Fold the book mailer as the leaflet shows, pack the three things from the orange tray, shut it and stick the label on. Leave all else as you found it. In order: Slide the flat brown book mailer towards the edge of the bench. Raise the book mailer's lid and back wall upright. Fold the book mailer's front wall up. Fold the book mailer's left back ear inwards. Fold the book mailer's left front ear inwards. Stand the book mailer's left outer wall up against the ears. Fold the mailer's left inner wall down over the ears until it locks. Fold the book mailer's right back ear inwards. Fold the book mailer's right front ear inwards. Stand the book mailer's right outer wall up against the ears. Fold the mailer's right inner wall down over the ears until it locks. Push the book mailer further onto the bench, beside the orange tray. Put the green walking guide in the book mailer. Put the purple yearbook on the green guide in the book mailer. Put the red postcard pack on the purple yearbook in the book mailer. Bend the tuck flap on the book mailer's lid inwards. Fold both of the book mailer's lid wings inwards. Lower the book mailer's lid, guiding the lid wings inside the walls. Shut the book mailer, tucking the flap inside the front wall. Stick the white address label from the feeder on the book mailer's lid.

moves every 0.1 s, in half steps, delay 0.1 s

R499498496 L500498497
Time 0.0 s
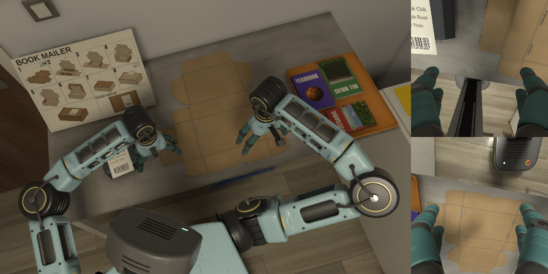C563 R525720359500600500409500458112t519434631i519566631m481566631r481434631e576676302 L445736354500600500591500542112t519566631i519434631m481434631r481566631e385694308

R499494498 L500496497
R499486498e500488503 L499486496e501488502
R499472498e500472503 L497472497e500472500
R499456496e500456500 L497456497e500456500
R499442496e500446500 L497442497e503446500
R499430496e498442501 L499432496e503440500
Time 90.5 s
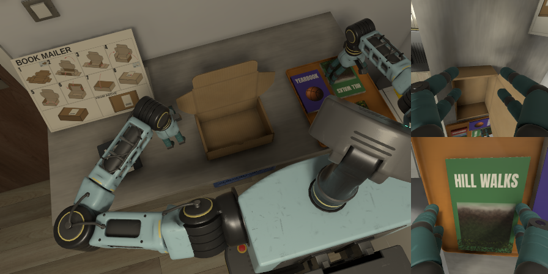C563 R613764443509600502403509476111t519434631i519561633m481564632r481434631e631698369 L459724370507596528469475592058t519537631i519463631m481464631r481537631e419679287

R492502496499500511500i500503499
R493508498497502515500m500501500
R497516497499502514500
R500522497498500510500
R500524497t500505500i500495500m500495500r500505500
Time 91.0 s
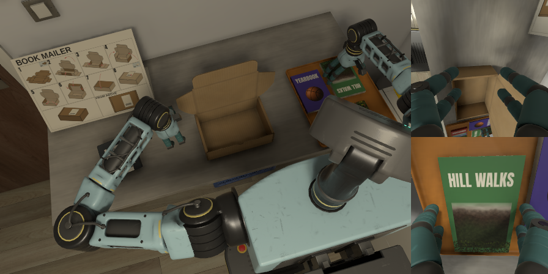C563 R612766443502600501403502477112t519434631i519565631m481566631r481434631e631699369 L459724370507596528469475592058t519537631i519463631m481464631r481537631e419679287

hold
R499508498i500495500
R500504497t500503499i500501500m500501500r500504499
R500502497t500505502i500490503m500490503r500509503
Rt500521504i500465504m500466504r500532504
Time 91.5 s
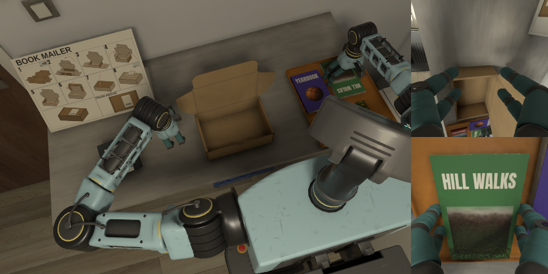C563 R612769443500600500403500477109t519438631i519563631m481564631r481438631e629700369 L459724370507596528469475592058t519537631i519463631m481464631r481537631e419679287

Rt500535502i500443497m500443498r500553498
Rt500540501i500438494m500438495r500561494
Rm500439494
hold
R500502497
hold
R497502497
hold
R497498497
R497484497
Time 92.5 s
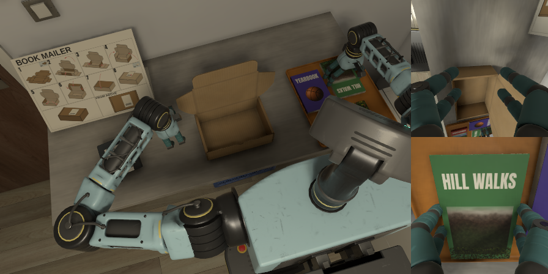C563 R612769443500600500403500476103t519441632i519560632m481561632r481441632e629700369 L459724370507596528469475592058t519537631i519463631m481464631r481537631e419679287

R497464497
R500430497
R500408497
R502420496
hold
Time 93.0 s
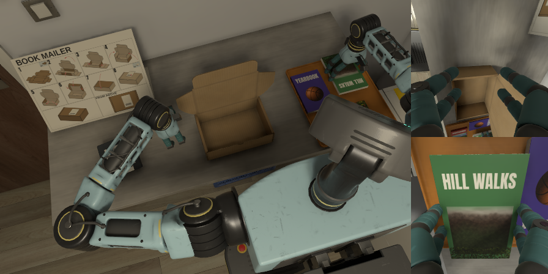C563 R611758443500600500403500477103t519441632i519561632m481561632r481441632e632697369 L459724370507596528469475592058t519537631i519463631m481464631r481537631e419679287

R500478497
hold
hold
hold
hold
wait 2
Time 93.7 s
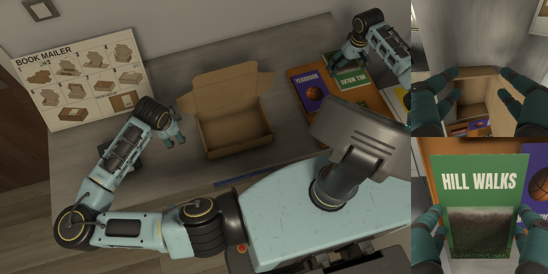C563 R611755442500600500403500477103t519441632i519561632m481561632r481441632e634696369 L459724370507596528469475592058t519537631i519463631m481464631r481537631e419679287

R499496496
hold
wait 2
R487468474500480500500e522488490
R471444449500458500500
R445438423500440500500
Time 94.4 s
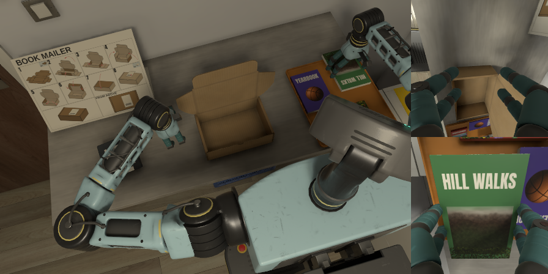C563 R610752441500600500404500472103t519441632i519560632m481561632r481441632e635695368 L459724370507596528469475592058t519537631i519463631m481464631r481537631e419679287

R423450408500434500500
R401470400498432501500
R388482397498430501500
R382490395497430500500
R380492394497430500500
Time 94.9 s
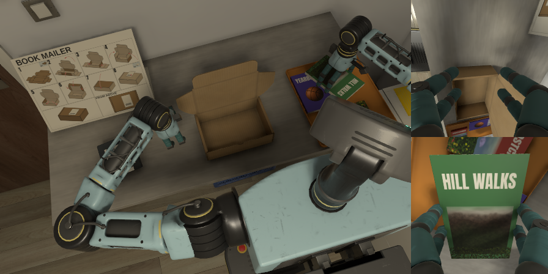C563 R593745424500600501426501433103t519441632i519560632m481561632r481441632e642694364 L459724370507596528469475592058t519537631i519463631m481464631r481537631e419679287

R379494392498430501500
R379494392498430501500
R379494392498430501500
R377492396498430501500
R367494412498436501500
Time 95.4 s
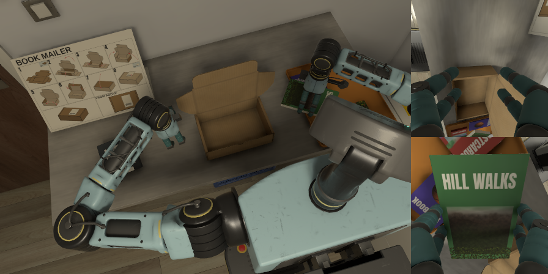C563 R569744403500600501465501406103t519441632i519560632m481561632r481441632e636698366 L459724370507596528469475592058t519537631i519463631m481464631r481537631e419679287

R356496434498442501500
R346498453498448501500
R339498463498450501500
R335498469500452500500
R338500472501454502500
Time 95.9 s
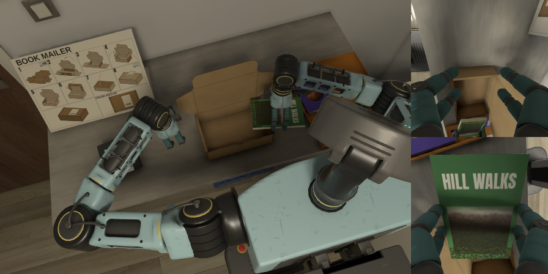C563 R539744392500600500504500400103t519441632i519560632m481561632r481441632e615702373 L459724370507596528469475592058t519537631i519463631m481464631r481537631e419679287

R349508479501464502500
R365522486501474502500
R393542494
R421562497
R450582499
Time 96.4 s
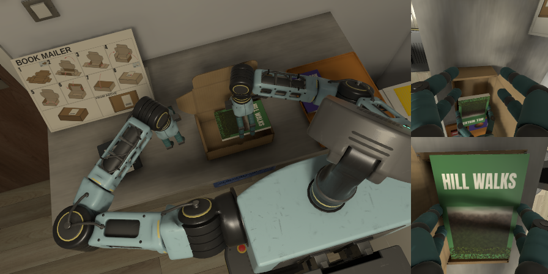C563 R511748390501600499524499403103t519441632i519560632m481561632r481441632e587700374 L458725370507596528469475592058t519537631i519463631m481464631r481537631e419679287

R473594499
R487590497
R496576498
R499556498
R502540499
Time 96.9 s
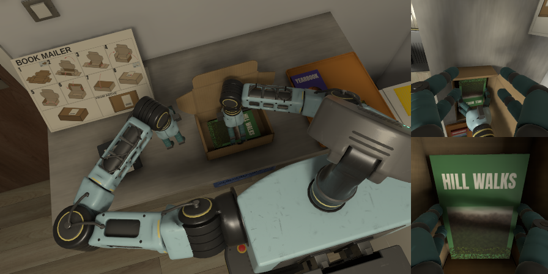C563 R505765390501600500525499403103t519441632i519560632m481561632r481441632e579704369 L459724370507596528469475592058t519537631i519463631m481464631r481537631e419679287

R502524499
hold
hold
R504500499
hold
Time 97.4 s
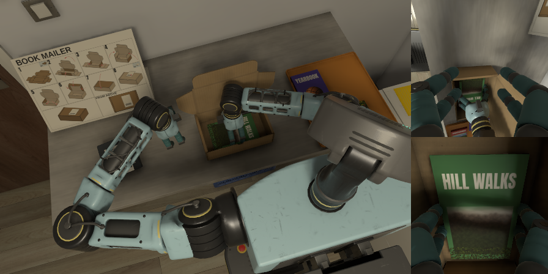C563 R505769390500600500525500403103t519441632i519560632m481561632r481441632e578705367 L459724370507596528469475592058t519537631i519463631m481464631r481537631e419679287

hold
Rt500520503i500468503m500469503r500531503
Rt500499500i500499500m500499500r500499500
Rt500498500i500502500m500502500r500498500
Rt500497500i500504500m500503500r500497500
Ri500502501
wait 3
Rt500499501
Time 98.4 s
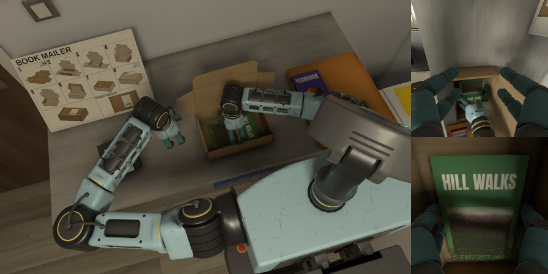C563 R505769390500600500525500403112t519436632i519565632m481565631r481437632e578706368 L459724370507596528469475592058t519537631i519463631m481464631r481537631e419679287

Rt500498500i500501500r500498500
Rm500501500
Rt500499499i500501499
R504480499
R504446499r500499500
R506412501t500499500
R506392501498498501500
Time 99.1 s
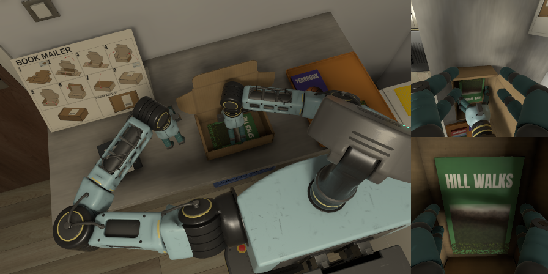C563 R505765390500600500525500403112t519435631i519566631m481566631r481434632e579705368 L459724370507596528469475592058t519537631i519463631m481464631r481537631e419679287

R529388497498504501500
R570394487500514500500
R610410486500528500500e602492531
R640428492499538498500e630484531
R657448506499548498500e643482521
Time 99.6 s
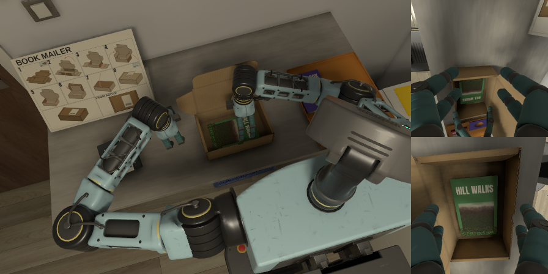C563 R516744388498600501516501401112t519434631i519566631m481566631r481434632e589701374 L458725370507596528469475592058t519537631i519463631m481464631r481537631e419679287

R668468523497558497500e650484504
R674482534497564497500
R678490541496568498500
R667496547496568498500
R648500555497568497500
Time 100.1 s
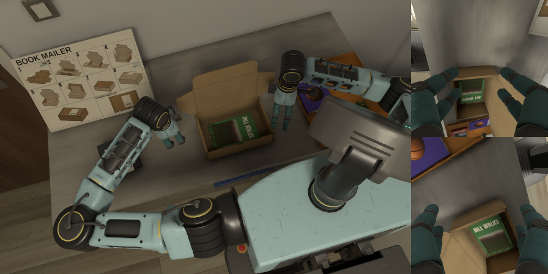C563 R549739394498600501476500403112t519434631i519566631m481566631r481434632e619699374 L459724370507596528469475592058t519537631i519463631m481464631r481537631e419679287

R618506564499568498500
R590510573500570497500
R568514581500570497500
R558516584500570497500
R555516587502570499500
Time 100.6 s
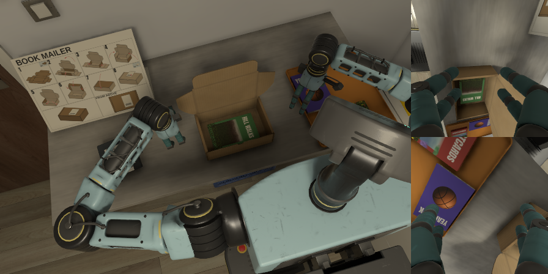C563 R569741408499600500434499425112t519434631i519566631m481566631r481434632e635696368 L459724370507596528469475592058t519537631i519463631m481464631r481537631e419679287

R554516585502570499500
R554516585502568499500
R554516585502568499500
R547512570503558500500
R530508543503538500500
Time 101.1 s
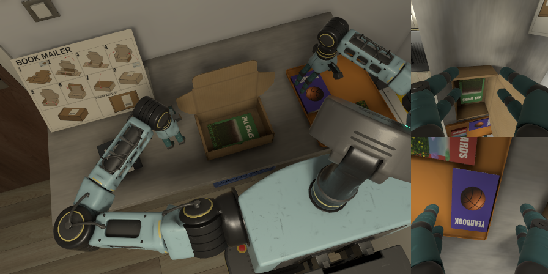C563 R580744425500600499407500464112t519434631i519566631m481566631r481434632e633696369 L459724370507596528469475592058t519537631i519463631m481464631r481537631e419679287

hold
R505500506
hold
hold
hold
R499530498503500487500
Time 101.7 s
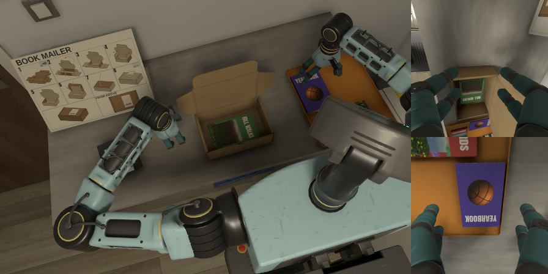C563 R583745429500600500403500475112t519434631i519566631m481566631r481434632e632696370 L459724370507596528469475592058t519537631i519463631m481464631r481537631e419679287

R496562495505500478500
R493584495507500471500
R493588495507500474500
R496578495505500481500
R499564496
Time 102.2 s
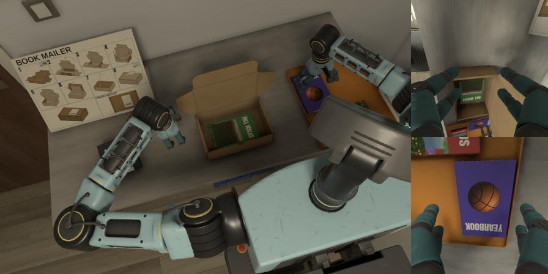C563 R582756429513599503404513476112t519434631i519566631m481566631r481434632e627699371 L459724370507596528469475592058t519537631i519463631m481464631r481537631e419679287

R502540496
R503520497
R513508500
R521504504
R528502506
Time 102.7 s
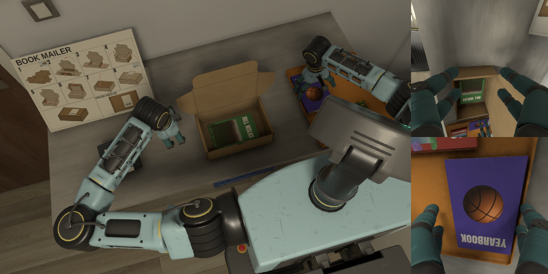C563 R583764429517598504405518476112t519434631i519566631m481566631r481434632e624702370 L459724370507596528469475592058t519537631i519463631m481464631r481537631e419679287

R531504506501500502500
R524510504499502508500i500499501
R515518503497502518500
R508524501495500525500
R507526499493500526500t500505500r500505500
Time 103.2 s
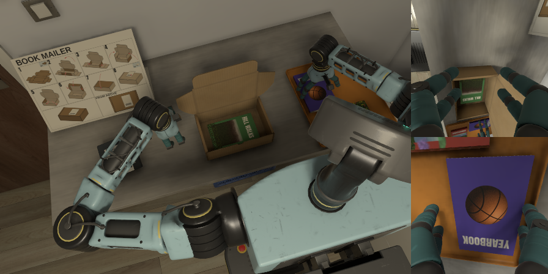C563 R586765430513599503404513476112t519434631i519569630m481569630r481434632e627702369 L459724370507596528469475592058t519537631i519463631m481464631r481537631e419679287

R504520499495500519500
Rm500497501
Rt500504499r500503499
Rt500504500r500503500
Rt500504500r500504500
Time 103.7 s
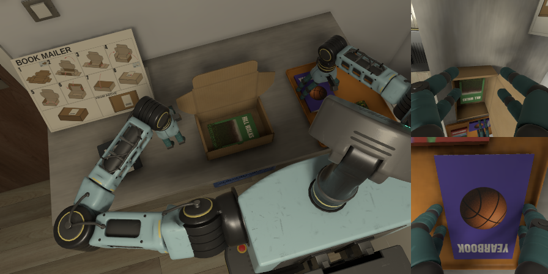C563 R587769430500600500403500476112t519440631i519568630m481568630r481439632e629703367 L459724370507596528469475592058t519537631i519463631m481464631r481537631e419679287

Rt500503501i500493503m500493503r500504501
Rt500515502i500473506m500473506r500523503
Rt500530501i500450504m500450504r500545499
Rt500540498i500436499m500436499r500558492
R504502499i500437498m500437498r500558491
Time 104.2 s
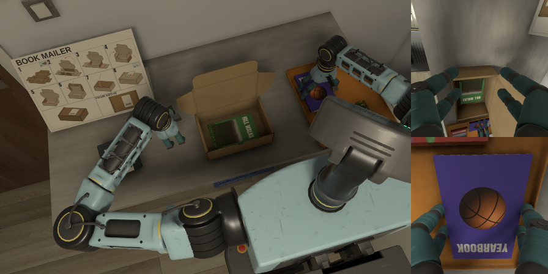C563 R586769430500600500403500476104t519444632i519565632m481565631r481444632e629703367 L459724370507596528469475592058t519537631i519463631m481464631r481537631e419679287

hold
Rt500538498
hold
R502502499
hold
R502500499
R502484499
R502464499
R502430499
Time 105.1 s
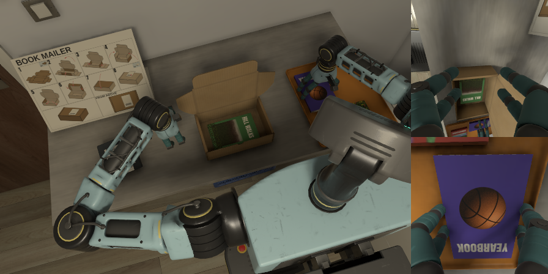C563 R587768430500600500403500476103t519445632i519565632m481565631r481445633e630703367 L459724370507596528469475592058t519537631i519463631m481464631r481537631e419679287

R500410497
R500422497
hold
R500478497
hold
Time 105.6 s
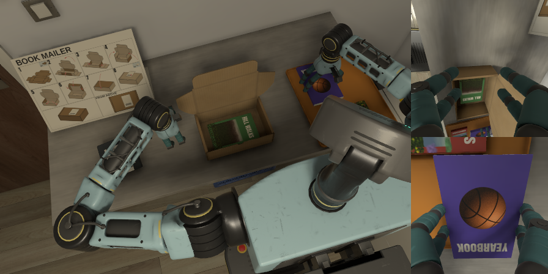C563 R587756430501600501403501476103t519445632i519565632m481565631r481445633e632699368 L459724370507596528469475592058t519537631i519463631m481464631r481537631e419679287

hold
hold
R487468477500480500500
R470442457500458500500e515478503
R458436439500442500500
